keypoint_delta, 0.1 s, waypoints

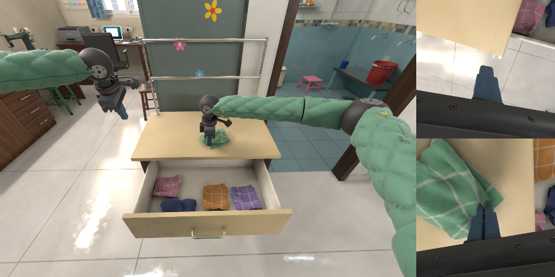R 8 546 627, 0 100 1, -1 1 -100, 2. L -324 348 559, -1 97 24, 3 24 -97, 0. Base. Head 0 39. Camera 1361, 0 64 77, 100 0 0

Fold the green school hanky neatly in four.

R504487502501499494501499503 L500500501 B500500500
